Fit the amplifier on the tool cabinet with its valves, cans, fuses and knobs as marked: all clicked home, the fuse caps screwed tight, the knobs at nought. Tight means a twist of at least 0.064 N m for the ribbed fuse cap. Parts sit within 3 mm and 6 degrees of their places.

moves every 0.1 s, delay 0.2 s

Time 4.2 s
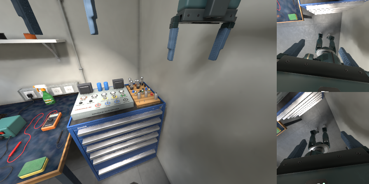C530 R538515320500600501600500504110e594494283 L462499310500600500600500505110e420476256 E498530

hold
hold
hold
hold
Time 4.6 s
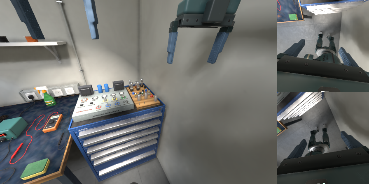C530 R539517320500600500600500504110e595494283 L462501310500600500600500505110e419475256 E498530

L500499500 B501500501
B503500507
B507500517
B512500527
B516500536
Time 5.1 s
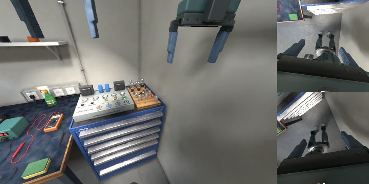C530 R538516320500600501600500504110e595493282 L462501310500600500600500505110e420475256 E498530

B520500544
B523500552
B526500559
B529500566
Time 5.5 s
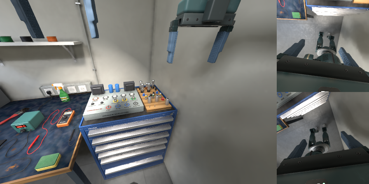C530 R538516320500600501600500504110e596493280 L462501310500600500600500505110e420475256 E498530

B531500570
B533501574
B534501578
B535501580
